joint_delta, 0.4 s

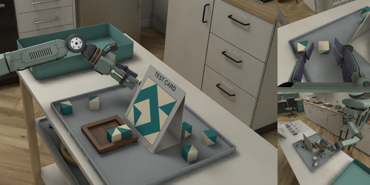R joints -69 77 77 80 79 47 31, 920 199 85, 73 -43 -53, -51 -86 0, 52. Torso joints 618. Base. Camera 334 -933 828, 40 74 -53, 89 -46 4

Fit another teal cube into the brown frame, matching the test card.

R509482511489510484510500
